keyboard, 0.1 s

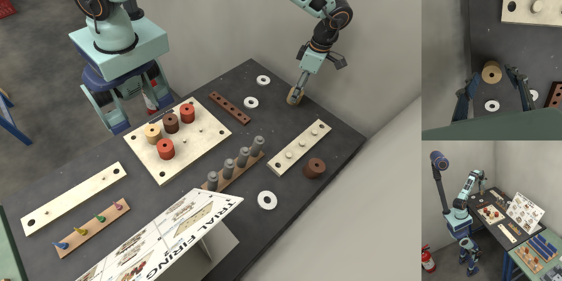R 341 575 598, 0 100 0, -51 1 -86, 72. Base. Camera 628, 2 84 54, 100 -3 0

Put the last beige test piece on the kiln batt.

-
